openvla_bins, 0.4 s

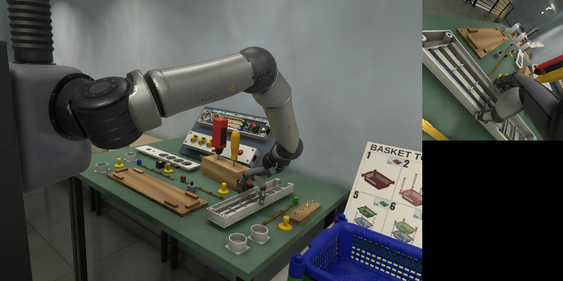R 120 168 918, -5 97 26, -75 -21 63, 62, tips 13 4 105, 17 78 105, 3 78 105, -11 78 102. Base. Camera 433, 5 -96 -26

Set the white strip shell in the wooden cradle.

104 96 129 127 195 147 150 128 128 128 128 128 128 128 128 128 128 128 128 128 128 128
